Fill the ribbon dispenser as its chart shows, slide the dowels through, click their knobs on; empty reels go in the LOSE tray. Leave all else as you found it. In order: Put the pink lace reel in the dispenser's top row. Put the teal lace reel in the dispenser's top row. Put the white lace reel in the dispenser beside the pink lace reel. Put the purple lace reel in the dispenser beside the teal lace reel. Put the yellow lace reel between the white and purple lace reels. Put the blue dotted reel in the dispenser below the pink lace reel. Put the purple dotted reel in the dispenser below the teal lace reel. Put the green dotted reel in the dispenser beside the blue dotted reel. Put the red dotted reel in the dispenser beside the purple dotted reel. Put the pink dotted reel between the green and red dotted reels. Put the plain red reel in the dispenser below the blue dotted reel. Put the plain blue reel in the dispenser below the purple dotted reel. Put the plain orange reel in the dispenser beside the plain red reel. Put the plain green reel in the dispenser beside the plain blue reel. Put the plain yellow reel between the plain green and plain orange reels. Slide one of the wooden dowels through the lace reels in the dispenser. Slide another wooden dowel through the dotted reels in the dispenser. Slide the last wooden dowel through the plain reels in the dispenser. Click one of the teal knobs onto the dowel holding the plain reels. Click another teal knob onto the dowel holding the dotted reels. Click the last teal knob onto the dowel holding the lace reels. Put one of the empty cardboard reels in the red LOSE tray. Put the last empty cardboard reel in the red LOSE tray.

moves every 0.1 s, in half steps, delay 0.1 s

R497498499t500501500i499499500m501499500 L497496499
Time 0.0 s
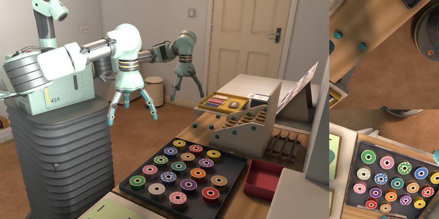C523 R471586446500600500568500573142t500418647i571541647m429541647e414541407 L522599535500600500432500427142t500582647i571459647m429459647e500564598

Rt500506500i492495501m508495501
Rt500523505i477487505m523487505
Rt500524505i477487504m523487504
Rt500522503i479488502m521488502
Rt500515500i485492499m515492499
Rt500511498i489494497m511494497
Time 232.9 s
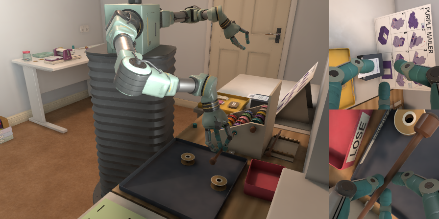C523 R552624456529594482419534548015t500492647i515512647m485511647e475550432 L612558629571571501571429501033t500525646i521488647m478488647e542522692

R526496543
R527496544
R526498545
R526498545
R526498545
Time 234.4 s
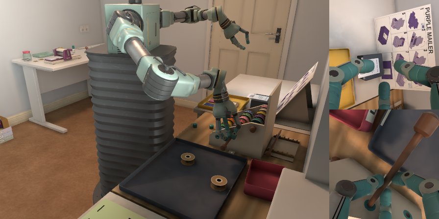C523 R565623477529594482419534548015t500492647i515512647m485512647e495557442 L612558629571571501571429501033t500525646i521488647m478488647e542522692

hold
R498496501t500509495i497494498m503494498
R498492501t500499500i499500500m500499500
R494482501t500499500i501501500m499501500
R489472502503504501500t500498500i503501500m497501500
R482466494511514503500t500497500i504502500m496501500
R477466486519526505500t500488500i507503500m493503500
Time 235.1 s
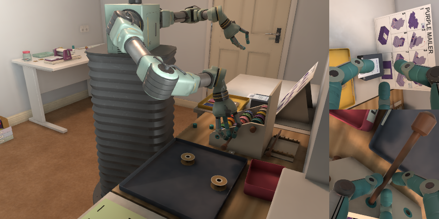C523 R565622477529594482419534549018t500490647i516513647m484513647e495556442 L612558629571571501571429501033t500525646i521488647m478488647e542522692

R474476474530542507500t500486500i508503500m492503500
R475486466536550508500i505500499m496500499
R479494466533548508500i501498499m499498499
R485496472528538506500
R489498483i499499500m501499500
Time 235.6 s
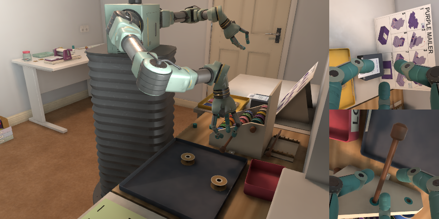C523 R560618473522597493434520573037t500475647i523514646m477514647e490552438 L612558629571571501571429501033t500525646i521488647m478488647e542522692

hold
R496498498503504501500
hold
hold
R496498493506506501500t500505499i497498500m503498500
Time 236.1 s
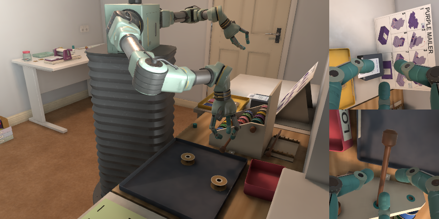C523 R559618471520598499441513580036t500474647i522513646m477513647e487551436 L612558629571571501571429501033t500525646i521488647m478488647e542522692

R493498488511516503500t500506499i496497500m504497500
R487498475522532505500t500506500m504497500
R483500466533546508500t500505500i496497500m504497500
R479500454544558510500t500504500i496498500m504498500
R475502448550568512500t500505500i496498500m504498500
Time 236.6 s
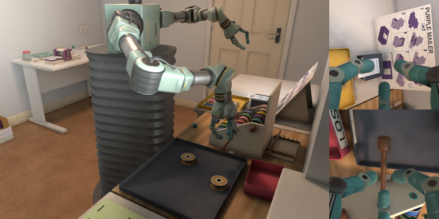C523 R558618468517598506453503588025t500481647i518510646m482510647e484550435 L612558629571571501571429501033t500525646i521488647m478488647e542522692

R472500444554572511500t500505500i496498500m505498500
R472502444554574511500t500505500i496498500m505498500
R472502444554574511500t500505500i496497500m505497500
R472502444552574512500t500505500i496497500m505497500
R474500446551572511500t500505500i496497500m505497500
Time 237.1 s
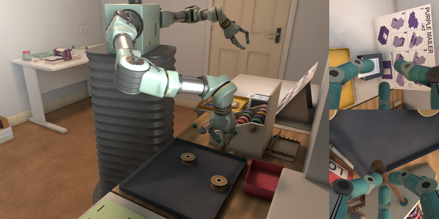C523 R553619458518593532500467595010t500489647i513507647m488507647e474548432 L612558629571571501571429501033t500525646i521488647m478488647e542522692

R475502452547566511500t500505500i495498500m505497500
R480500460537552507500t500504500i495498500m505497500
R485500472528538506500i495497500
Rt500503499i497498499m504497498
Rt500506497i494496496m507495496
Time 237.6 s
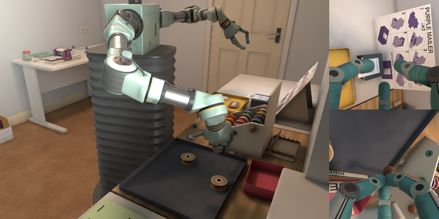C523 R549619450529582549539443572000t500494648i508505648m493505648e465548430 L612558628571571501571429501033t500525646i521488647m478488647e542522692

Ri494497496
hold
Ri494497497
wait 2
R497504502
R498510504t500505497m506496496
R497522507
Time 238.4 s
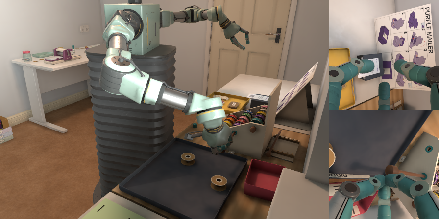C523 R549619449531581550542441569000t500494647i507505647m494504648e465548430 L612558628571571501571429501033t500525646i521488647m478488647e542522692

R498532508
R501536513i495497497
R503532517t500504498
R508522521m506497497
R513510525
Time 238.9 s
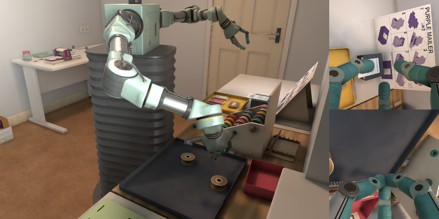C523 R549625450531581550542441569000t500494647i507505647m494504647e466552431 L612558628571571501571429501033t500525646i521488647m478488647e542522692

R515500528
R517494532
R518492533
R521492538
R523492540m505497497
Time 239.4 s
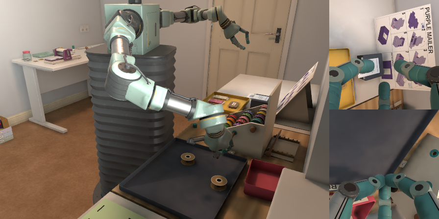C523 R552627456531581550542441569000t500494647i507505647m494505648e468553432 L612558628571571501571429501033t500525646i521488647m478488647e542522692

R524492542e529502505
R525490544
R525490544
R526492545t500503498
R526494545
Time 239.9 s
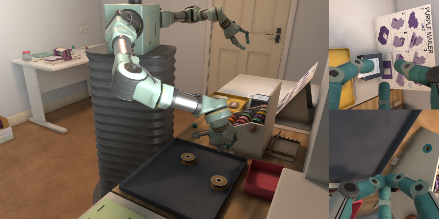C523 R557625464531581550542441569000t500494647i507505647m494505647e473554433 L612558629571571501571429501033t500525646i521488647m478488647e542522692

R524496542
R523496540
R518496533t500504498m505498497
R515496528
R513498525
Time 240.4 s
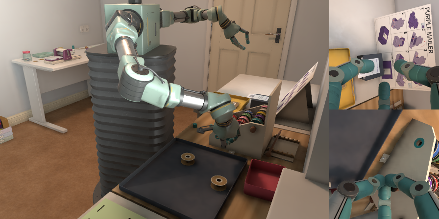C523 R562625472531581550542441569000t500493647i507504647m494504647e477555435 L612558629571571501571429501033t500525646i521488647m478488647e542522692

R513498525
R512498523
R512496523
R511496521
R510496520
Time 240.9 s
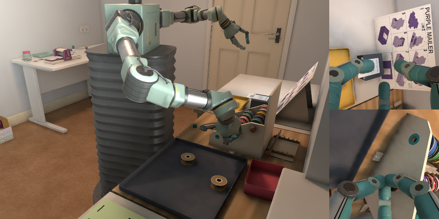C523 R565625477530581550542441569000t500494647i507504647m494505647e480556436 L612558629571571501571429501033t500525646i521488647m478488647e542522692

R508496516
R505496511
Rt500503498
hold
hold
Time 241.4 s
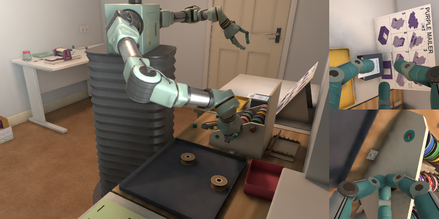C523 R567625480531581550542441569000t500494647i507504647m494505647e482557437 L612558629571571501571429501033t500525646i521488647m478488647e542522692

R494494494i496498497
R489490486t500497500i501501499m499501499
R470480467498498501500t500486500i510506500m490507500
R451468448496496500500t500480500i515509500m483510500
R424454427490494504500t500483500
R404444413486490504500t500491500
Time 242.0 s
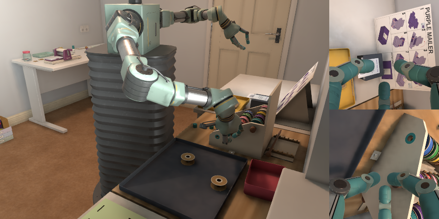C523 R564623475530581550542442570019t500481647i514509646m486510647e479555435 L612558629571571501571429501033t500525646i521488647m478488647e542522692

R390436406483488506500t500498500
R381432402481486507500m499500500
R375430401479484508500
R375428401479484508500
R375428401479484508500
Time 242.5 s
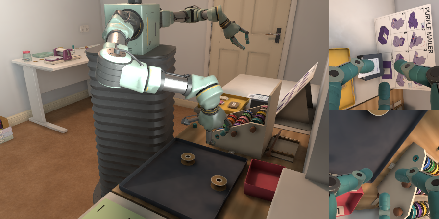C523 R543611457523588542538452579038t500473647i522513646m477514647e461541428 L612558629571571501571429501033t500525646i521488647m478488647e542522692

R375428401481484507500t500501500m501499500
R373430402479484508500
R373428402479484508500
R373428402479484508500
R373430402479484508500
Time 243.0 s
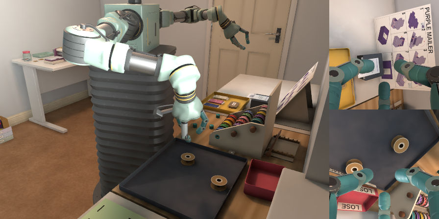C523 R518598436515594531531466589036t500474646i522513646m477514647e441526427 L612558628571571501571429501033t500525646i521488647m478488647e542522692

R373430402479484508500e422450522
R375430401479484508500
R373428402479484508500
R373430402479484508500
R373428402479484508500
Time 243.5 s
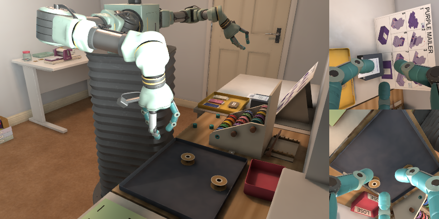C523 R493584415508598518522481596036t500474646i522513646m478513647e424515432 L612558628571571501571429501033t500525646i521488647m478488647e542522692

R375430404478484506500
R379432408480486505500
R389438416481488507500e463488520
R411450433485490507500e474492516
R437464452489492505500e485496509
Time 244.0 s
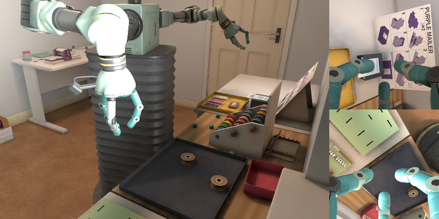C523 R469571396502600505513495599036t500474646i522513646m478513647e413508438 L612558628571571501571429501033t500525646i521488647m478488647e542522692

R463478474e493498504
R481488488
hold
hold
hold
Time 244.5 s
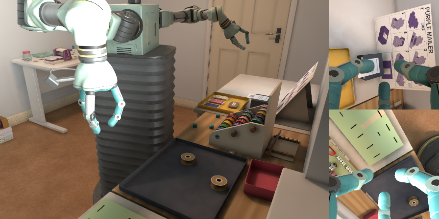C523 R461567389500600500509500600036t500474646i522513646m478513647e411508439 L612558628571571501571429501033t500525646i521488647m478488647e542522692

hold
hold
hold
R500496504
hold
hold
R498498504
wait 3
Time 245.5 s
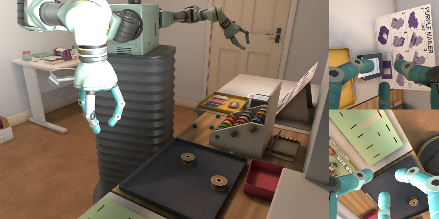C523 R461567389500600500509500600036t500474646i522513646m478513647e411508439 L612558628571571501571429501033t500525646i521488647m478488647e542522692

hold
B500500504
B500500512
B500500522
B501500532
B501500540
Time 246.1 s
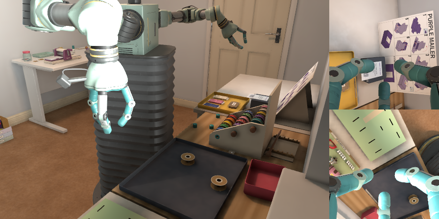C523 R469567389500600500505500600036t500474646i522513646m478513647e416508438 L609558635571571504570429504033t500525646i521488647m478488647e538522695

B501500548
B501500555
B501500562
B501500567
B501500573
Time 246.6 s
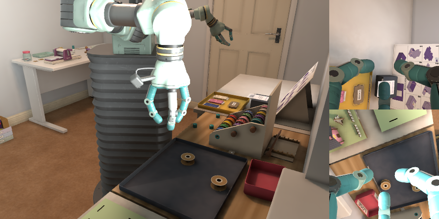C523 R507567395500600500484500599036t500474646i522513646m478513647e442508432 L594558664568571518568429518033t500525646i521488647m478488647e514522707

B501500577
B501500580
B501500581
B501500582
B501500582
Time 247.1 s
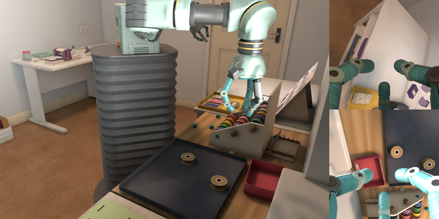C523 R557567417500600500456500590036t500474646i522513646m478513647e484508433 L562558700560571537560429537033t500525646i521488647m478488647e474522717

B501500581
B501500578
B501500574
B501500570
B501500565
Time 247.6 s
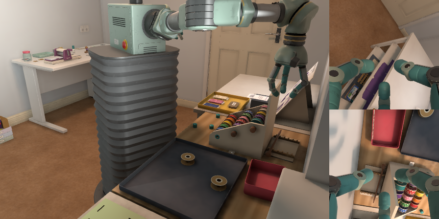C523 R598567452500600500432500573036t500474646i522513646m478513647e525508446 L522558724547571553547429553033t500525646i521488647m478488647e431522715

B501500559
B501500552
B501500544
B501500536
B500500527
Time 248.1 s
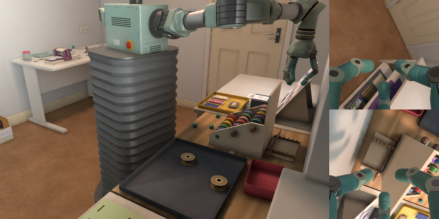C523 R620567482500600500419500558036t500474646i522513646m478513647e550508463 L491558733535571561535429561033t500525646i521488647m478488647e402522706

B500500518
B500500508
hold
hold
hold
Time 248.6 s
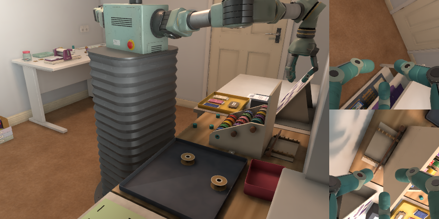C523 R624567489500600500416500555036t500474646i522513646m478513647e557508468 L484558734532571563532429563033t500525646i521488647m478488647e394522702

hold
R497514499
R498536497501500502500
R500576493502502503500
R501612490503502505500
R499642491504502507500
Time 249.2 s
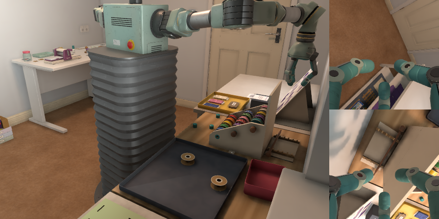C523 R624572488499600501416499555036t500474646i522513646m478513647e557509468 L484558735532571563532429563033t500525646i521488647m478488647e395522702

R496656493505502509500
R488662500507502512500
R483660503510500513500
R479652508511500514500
R479640508511500514500
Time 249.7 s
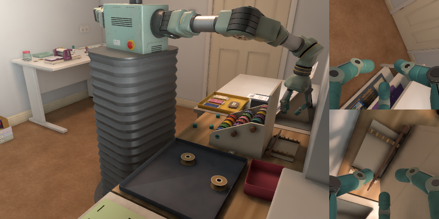C523 R623603488491599506418490556036t500474646i522513646m478513647e564517472 L484558734532571563532429563033t500525646i521488647m478488647e395522702

R479620508508498514500
R480600510507498512500
R484572508505498509500
R487548506
R492526503
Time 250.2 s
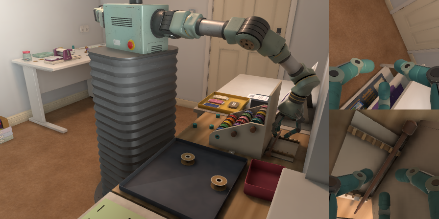C523 R620625490482598512419479554036t500474646i522513646m478513647e574526481 L484558734532571563532429563033t500525646i521488647m478488647e394522702

R493510500501500502500
R496502500
hold
hold
hold
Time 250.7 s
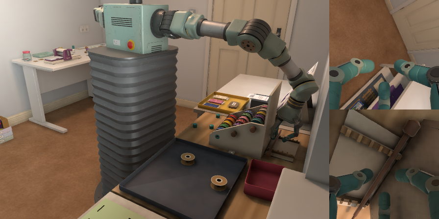C523 R619630491480597513419477554036t500474646i522513646m478513647e576528483 L484558734532571563532429563033t500525646i521488647m478488647e394522702

hold
hold
R498496501
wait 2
R498496501t500507501m499500500
hold
Rt500508500
Rt500506499
hold
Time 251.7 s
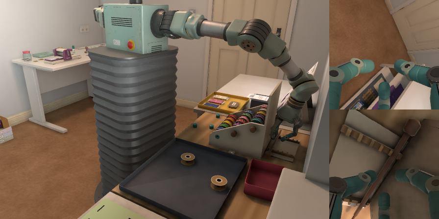C523 R619630491480597513419477554033t500480647i522513646m477513647e576528483 L484558734532571563532429563033t500525646i521488647m478488647e394522702

hold
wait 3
R497502502
R497506502501498502500
R494516506504498502500
R493526507505498504500
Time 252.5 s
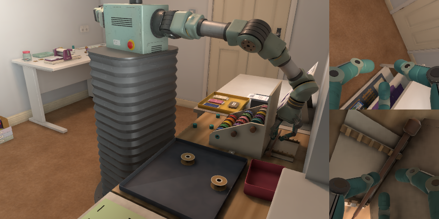C523 R619631491480597513419476553030t500485646i522513646m477513647e577528484 L484558734532571563532429563033t500525646i521488647m478488647e394522702

R492534510506498506500
R491536508504498507500
R493534507
R491528505
R493520504501500502500
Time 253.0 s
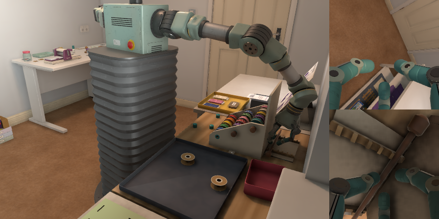C523 R617637493476596515419472551030t500485646i522513646m477513647e580533489 L484558735532571563532429563033t500525646i521488647m478488647e394522702

R495512503
R496506500
Ri501500500
hold
hold
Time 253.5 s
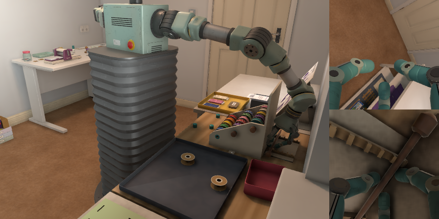C523 R617641493475596516419471551029t500485646i522513646m477513647e582535491 L484558734532571563532429563033t500525646i521488647m478488647e394522702

Ri501501501
hold
Rt500508500m505497501
Ri495498501
Rt500507499m506496500
Rt500508497m508495498
Rt500511495m508494497
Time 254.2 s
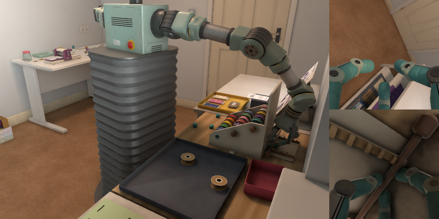C523 R617641493475596516419471551023t500490647i521513648m480512648e582535491 L484558734532571563532429563033t500525646i521488647m478488647e394522702

Rt500514494m508492496
Rt500514493m508490495
Rt500514493m506487495
Rt500514492
hold
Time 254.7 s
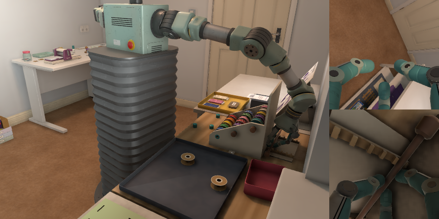C523 R617641493475596516419471551019t500493647i520514649m484513647e582535491 L484558734532571563532429563033t500525646i521488647m478488647e394522702

hold
R502496499
R505494497
R505492497
R504490495t500501499
hold
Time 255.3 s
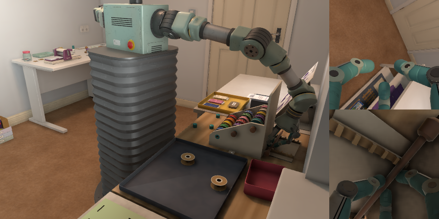C523 R618640493475596516419471551019t500493646i520516649m484512647e582535491 L484558735532571563532429563033t500525646i521488647m478488647e394522702

R501492497t500503497i499495499
Rt500507495i499496499m504493497
Rt500512494m503495498
Rt500514494i500497500m502496499
hold
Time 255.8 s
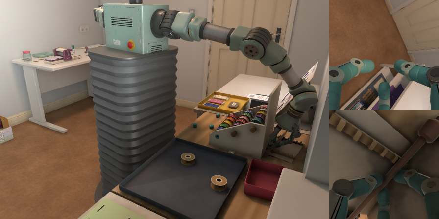C523 R618640492475596516419471551019t500489647i519514648m484508647e582535491 L484558734532571563532429563033t500525646i521488647m478488647e394522702

hold
R500498500499500498500
R502500499498496497500
R503500498496490493500
R505500497494484490500
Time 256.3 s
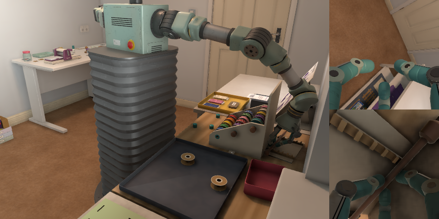C523 R618640492476596515419471551019t500492646i519516649m484511647e582535491 L484558734532571563532429563033t500525646i521488647m478488647e394522702

R505498497492484491500
R502498496492484491500t500502499
Rt500503498m502494498
R499496498497494495500t500505497
Rt500508497m502496499
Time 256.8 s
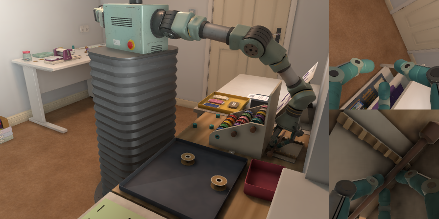C523 R620640491480598509413478544019t500491647i519515649m484510647e581534490 L484558735532571563532429563033t500525646i521488647m478488647e394522702

Rt500511495
Rt500513495
hold
hold
Rt500501499i499496500m502495499
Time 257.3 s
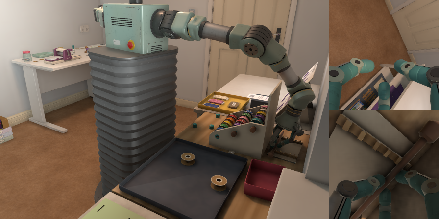C523 R620640491481598508412479543019t500493647i519516649m484512648e581533489 L484558734532571563532429563033t500525646i521488647m478488647e394522702

Rt500500499i500498499m501497499
Rt500500499i501500500m499500500
Rt500500499i502501500m498501500
Rt500498500i503502500m497502500
Rt500497500i504502500m496502500
